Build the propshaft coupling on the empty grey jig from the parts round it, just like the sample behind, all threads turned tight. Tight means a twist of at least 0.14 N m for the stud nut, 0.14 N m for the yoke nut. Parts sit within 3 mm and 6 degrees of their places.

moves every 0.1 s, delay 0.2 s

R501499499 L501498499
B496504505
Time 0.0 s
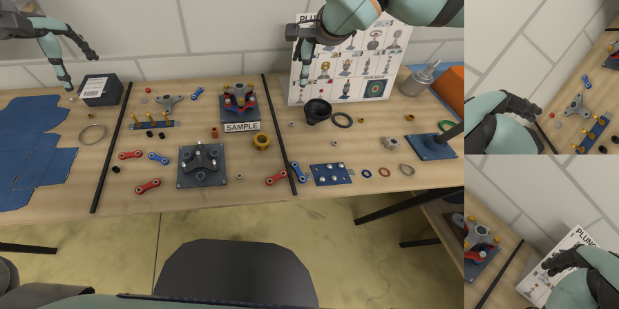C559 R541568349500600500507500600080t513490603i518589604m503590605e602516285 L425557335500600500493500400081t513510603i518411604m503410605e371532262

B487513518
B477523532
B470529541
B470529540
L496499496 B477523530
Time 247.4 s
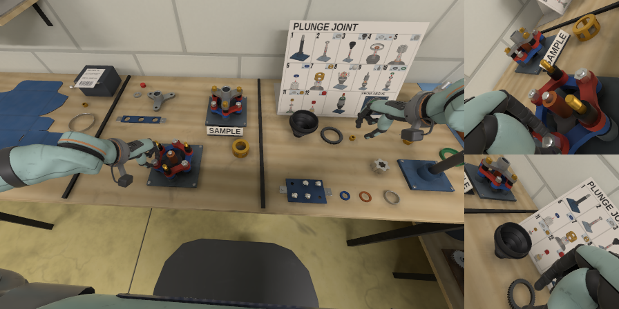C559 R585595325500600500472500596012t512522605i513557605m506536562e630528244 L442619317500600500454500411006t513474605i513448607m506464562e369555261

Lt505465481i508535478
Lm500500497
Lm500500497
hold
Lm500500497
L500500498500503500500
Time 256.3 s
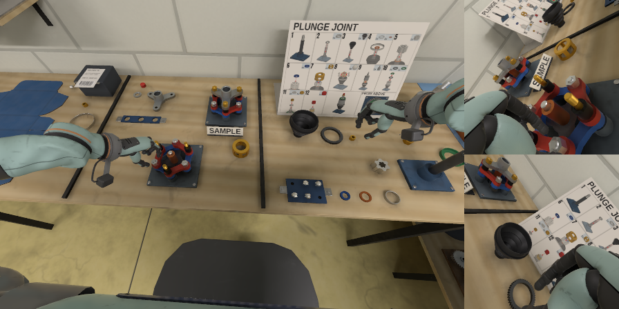C559 R585595325500600500472500596012t512522605i513557605m506536562e631528244 L442616317504600503431505428016t513481605i513441606m506463563e368548259

L499507499
hold
L500499499
hold
Lt500495500i500504500
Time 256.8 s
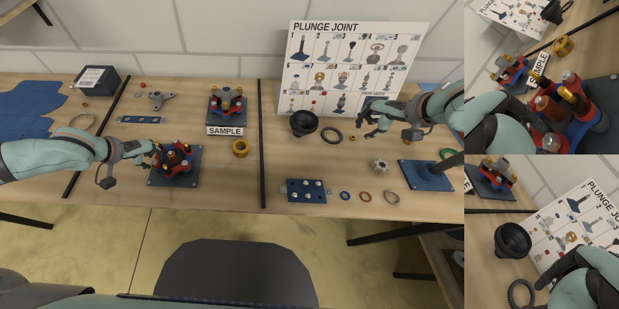C559 R585595325500600500472500596012t512522605i513557605m506536562e631528244 L442619317504600503431505428016t513481605i513441606m506463563e368550259

Lt500493500i500506500
Li500506500
Lt500494500i500507500
Li501507500
Lt500491497i501509497m500500499
Lt503474489i505525488m500500497
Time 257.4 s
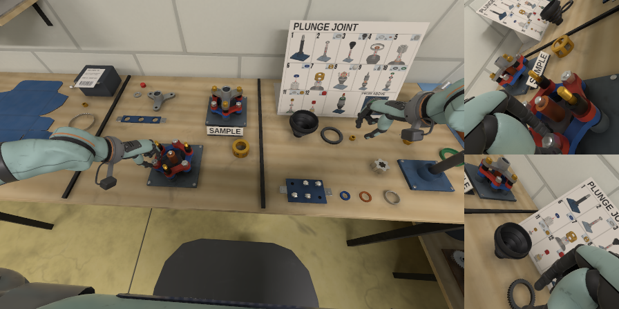C559 R585595325500600500472500596012t512522605i513557605m506536562e631528244 L442619317504600503431505428007t513475605i513447606m506463563e368550259

Lt505461477i508537475
Lt506458472i510540470m500500497
Lt506458472i510540470m500500497
hold
Lt505459473m500500497
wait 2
L502498499500501500500t504459473m500500498
L504498498500502500500
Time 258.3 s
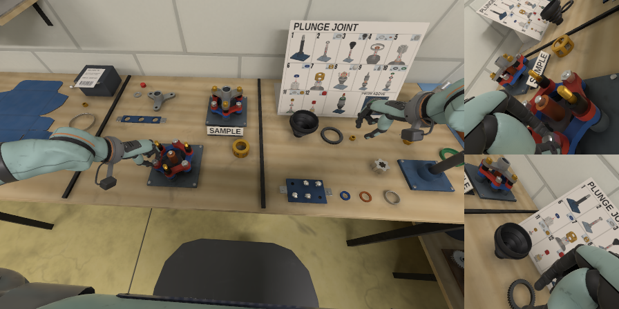C559 R585595325500600500472500596012t512522605i513557605m506536562e631528244 L442619317504600504431505428003t515471604i513449605m506463556e368550259

L505498496500503500500
L505498496m500500498
L505498496500502500500
hold
L505498496
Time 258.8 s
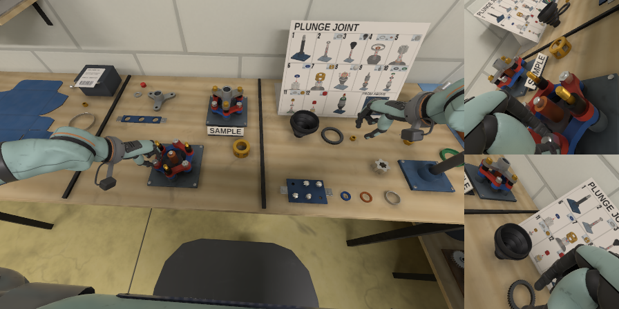C559 R585595325500600500472500596012t512522605i513557605m506536562e631528243 L443619317504600504429505430003t514471604i513449605m506463554e369550259

hold
hold
L506498496
L506498495
L506498495
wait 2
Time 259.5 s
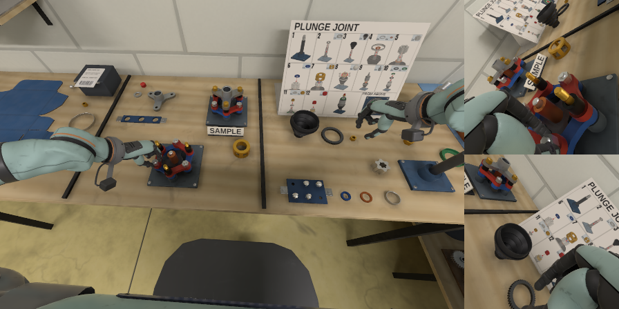C559 R585595325500600500472500596012t512522605i513557605m506536562e631528243 L443619316503600504428505430003t513471604i513448605m506463553e369550259

hold
hold
L503498498
L501498500
L495498505t506463474i508533474m500499499
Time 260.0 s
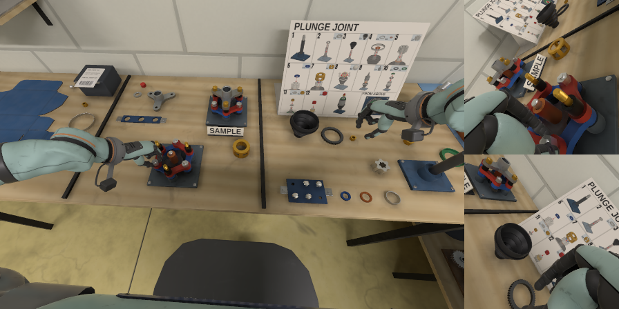C559 R585595325500600500473500596012t512522605i513557605m506536562e631528244 L444619315505600503428505431000t514466603i515457603m506463553e368551260

Li506527479
hold
Lt499502502i498492505m499501510
Lt498509501i500491504
L495500505t498514501i502488502
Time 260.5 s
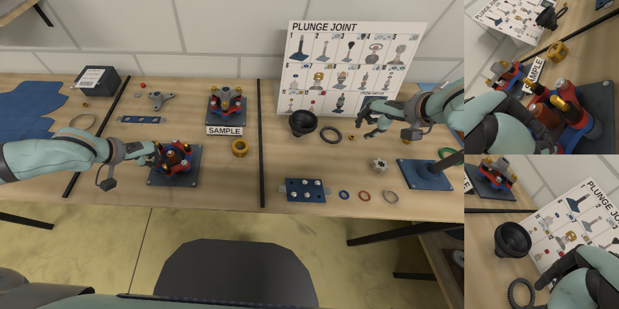C558 R585595325500600500472500596012t512522605i513557605m506536562e630528245 L444619316504600503428505431000t513469604i516463602m506463554e367551261

Li503489502m500500503
Li504490501
Li504489501
Li503487502
Li500481505
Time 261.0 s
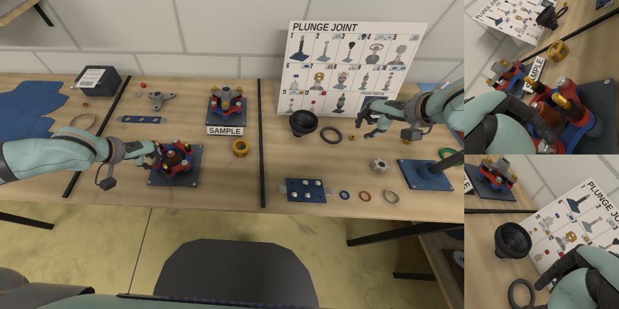C558 R585595325500600500472500596012t512522605i513557605m506536562e630528245 L443618317504600503428505431008t511482605i518460599m505463563e368550261

Li497477506
Li494479503
Li498492502
Li501501501
Li502506500
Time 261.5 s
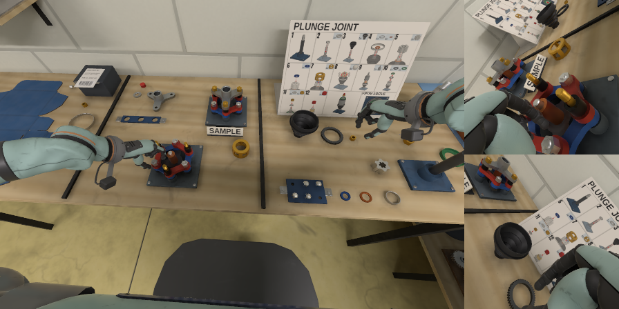C559 R585595325500600500472500596012t512522605i513557605m506536562e631528243 L443619317504600503428505431022t512483605i516433605m505463563e368550260

hold
hold
Li500501500
L499499499500497500500
L499498499500494500500
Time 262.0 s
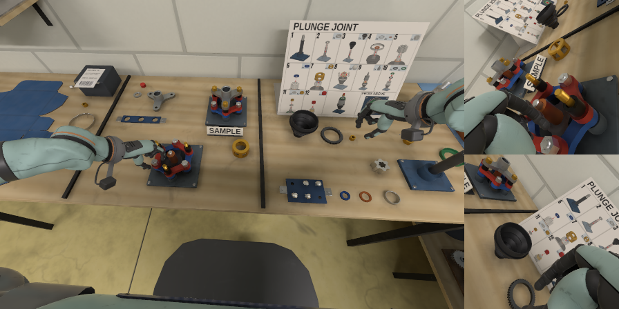C559 R585595325500600500472500596012t512522605i513557605m506536562e631528244 L443619317504600503428505431019t511483605i518438605m505463563e368550260

L499498499500490500500
L499499499500487500500
L498499500500487500500
L498498500501490500500
L499498500501494500500
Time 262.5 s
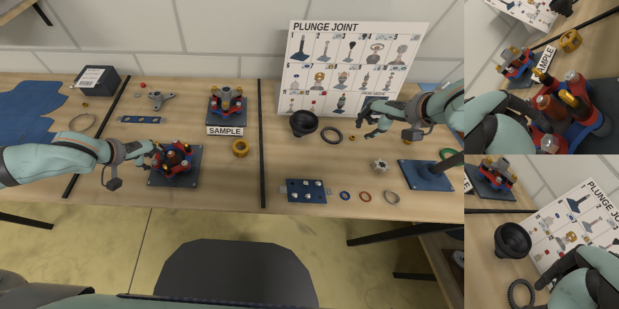C559 R585595325500600500472500596012t512522605i513557605m506536562e631528244 L442619317503600504442505418019t511483605i518439605m505463563e368553259

hold
L500499499
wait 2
Lt501486500i500512500
Lt502478497i500517497
Li500518496
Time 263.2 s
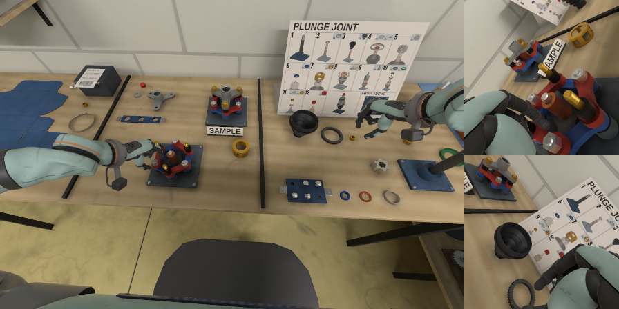C559 R585595325500600500472500596012t512522605i513557605m506536562e631528244 L442619317503600505447505416018t512482605i518439605m505463563e368554258

Lt503481496i500517494
Lt504472490i498520491
Lt505465485i497521490
Lt505462482i494519490
Lt507462480i492515491
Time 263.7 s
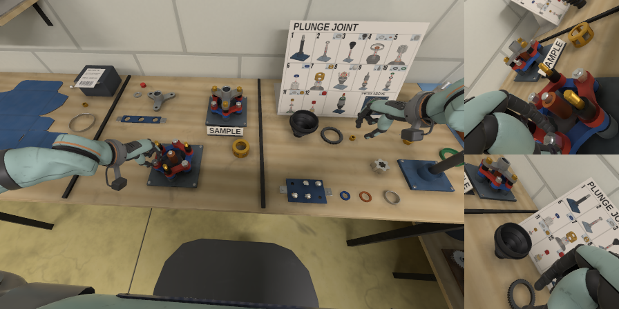C559 R585595325500600500472500596012t512522605i513557605m506536562e631528244 L442619317503600504447505415000t512471606i524454604m505463563e368554258

L500499503t508462478
Lt510462477
hold
hold
Lt499514500i500492499
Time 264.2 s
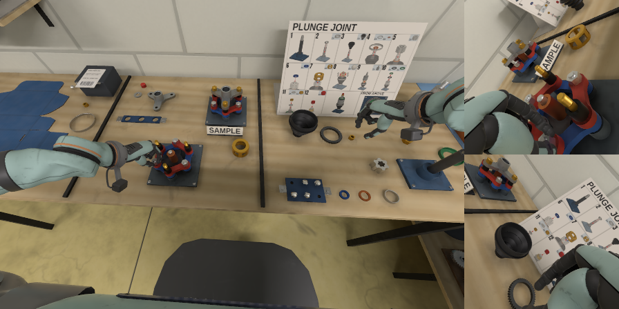C558 R585595325500600500472500596012t512522605i513557605m506536562e630528245 L442619317503600504447505416000t510467605i519452604m505463563e367554260

Lt498521499i499489499
Lt498521499i498489499
Lt498518498i497489497
Lt500505500i500492500
Lt501497500i501497502
Lt501493501i501502503
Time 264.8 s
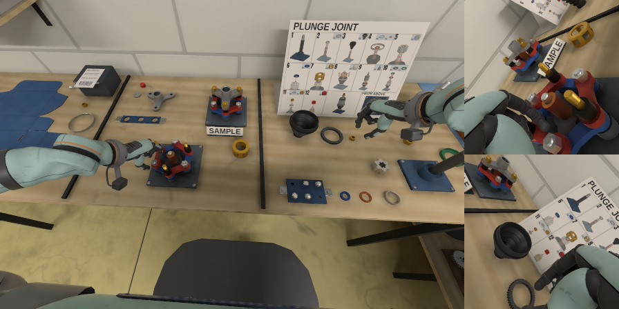C559 R585595325500600500472500596012t512522605i513557605m506536562e631528243 L442619317503600504447505416025t509489604i516439601m505463563e368554258

Li501503502
hold
Lt500498500i500501501
hold
hold
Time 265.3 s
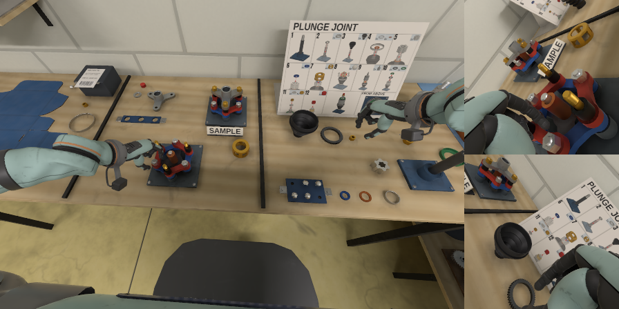C559 R585595325500600500472500596012t512522605i513557605m506536562e631528244 L442619317503600505447505416019t510483605i518438605m505463563e368554258

L500499498500493500500
L500499498500487500500
L500498499500486500500
L500498499500488500500
L500499499
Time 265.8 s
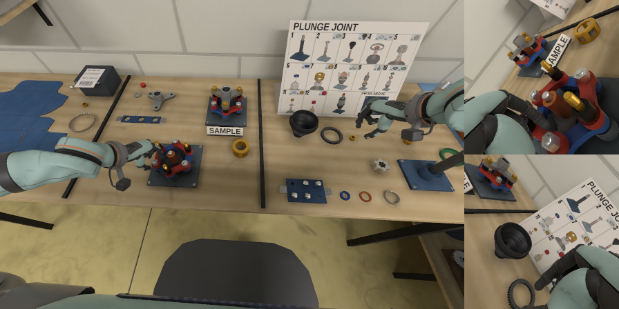C559 R585595325500600500472500596012t512522605i513557605m506536562e631528244 L442619317503600505458505410018t510482604i518439605m505463563e368558259

L500499499500498501500
hold
hold
Lt501493500i500506500
Lt502486500i501511501
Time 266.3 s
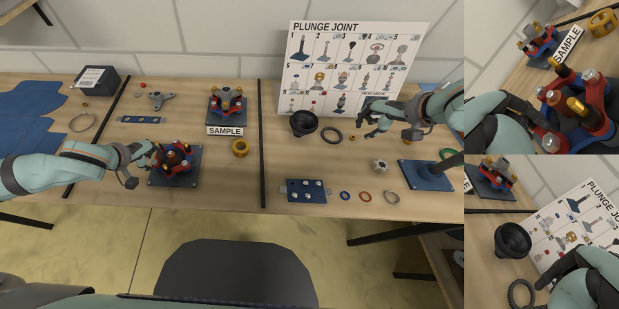C559 R585595325500600500472500596012t512522605i513557605m506536562e631528244 L442619317501600505466505406018t510482604i518439605m505463563e369560259

Li501511501
Li500510500
Lt501492499i499509498
Lt502488497i499513496
Lt503484496i499512496
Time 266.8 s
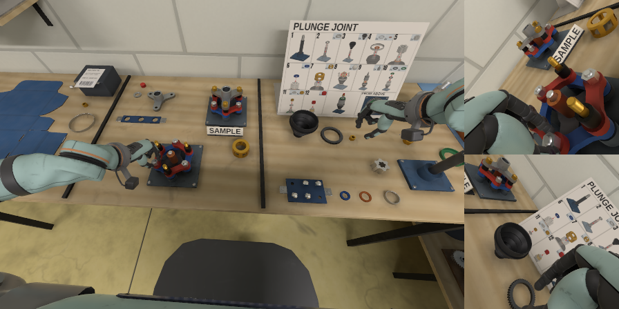C559 R585595325500600500472500596012t512522605i513557605m506536562e631528244 L442619317501600505466505406004t511472605i519449607m505463563e369559259

Lt503480494
Lt504477492
Lt504476490i498512496
L500499500
hold
Lt501492497i499503498
Lt503487496i500513495
Lt504481493
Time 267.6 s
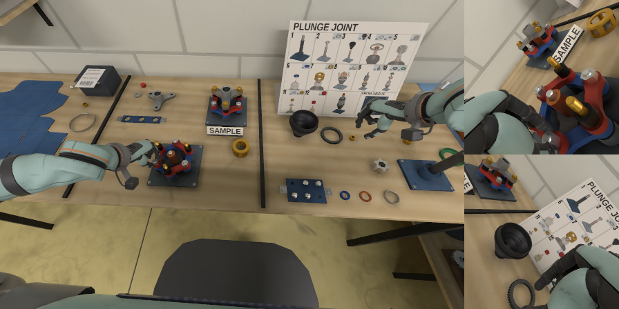C559 R585595325500600500472500596012t512522605i513557605m506536562e631528244 L442619317501600504466505406002t511470605i518447607m505463563e369559259

Lt506475490
Lt507469486
Lt508465482i498513495
Lt508463480
hold
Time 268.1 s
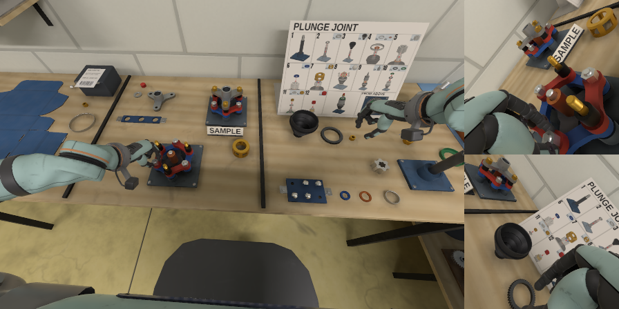C558 R585595325500600500472500596012t512522605i513557605m506536562e631528244 L442619317501600504466505406001t512469605i520446607m505463563e369559259

hold
hold
Lt501497499i499512496
Lt500499500i499504499
Lt500500499i500499500
Lt500498499i500497500
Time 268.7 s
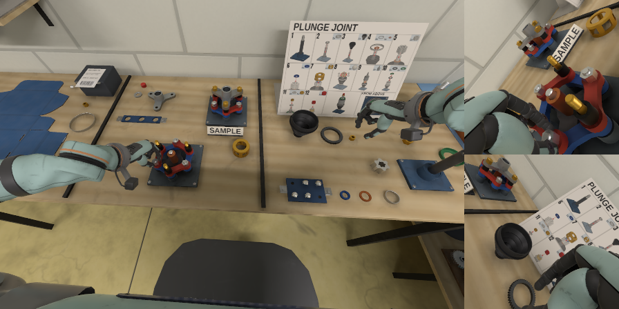C558 R585595325500600500472500596012t512522605i513557605m506536562e631528245 L442619317501600504466505406003t511471605i520446606m505463563e369559260

Lt501498499i501495501
Lt501498499i501496500
Lt501504499i499494500
Lt502510499i496494499
Lt502511499i496497500
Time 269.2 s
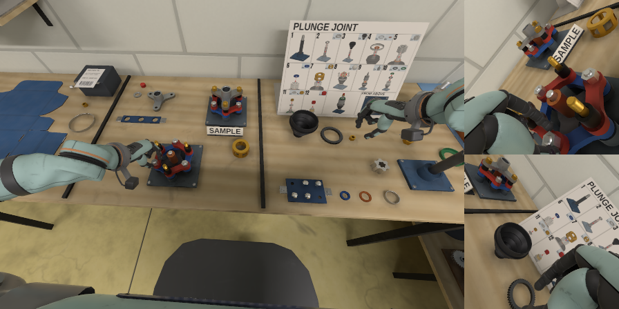C559 R585595325500600500472500596012t512522605i513557605m506536562e631528244 L442619317501600504466505406009t511473605i520441606m505463563e369559259

Lt501507499i496501499
Lt500501500i497503499
Li497502499
Li498501500
hold
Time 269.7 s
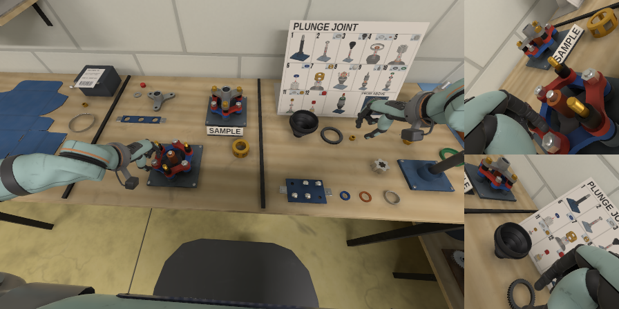C559 R585595325500600500472500596012t512522605i513557605m506536562e631528244 L442619317501600505465505406018t513482604i514440605m505463563e369559259

hold
L500498499500506500500
L499498500500512500500
L499499500500517500500
L499499500500520500500
L499498500500517499500
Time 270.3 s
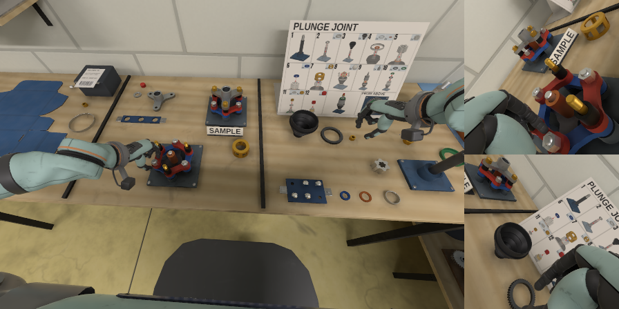C559 R585595325500600500472500596012t512522605i513557605m506536562e631528244 L442619317502600504454504411017t513481604i513440605m505463562e368555259

L499498500500512499500
L500499500501506500500
L500499499501502500500
hold
L500498499
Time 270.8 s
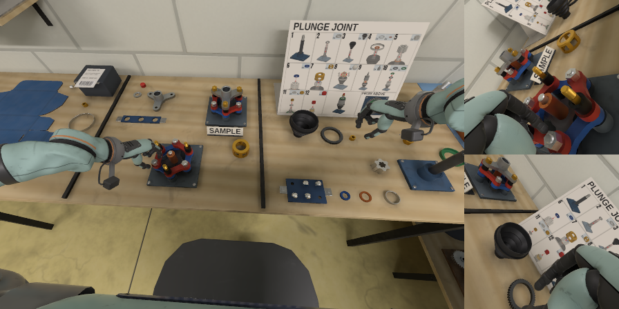C559 R585595325500600500472500596012t512522605i513557605m506536562e631528244 L442619318503600504435505424017t513481604i513440605m505463562e368551259

Lt500498500i500503500
Lt500495500i500505500
Li500506500
Lt500496500i500506500
Lt500496500i500506500
Lt500496500i500506500
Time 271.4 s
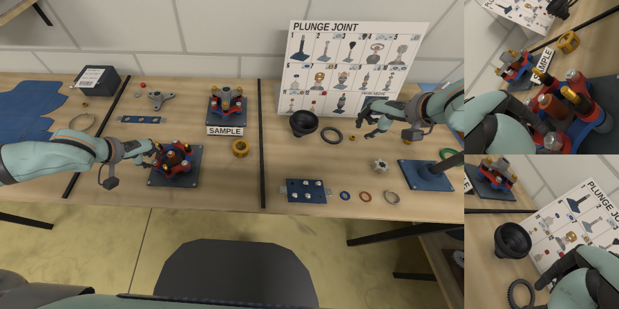C559 R585595325500600500472500596012t512522605i513557605m506536562e631528244 L442619318503600504435505424010t513477604i513445606m505463562e368551259

Lt500496500
Lt501484495i503518493m500500499
Lt504467483i507533480m500500497
Lt507457471i511541467
Li510540468m500500497
Lt505457471i510541467m500500497
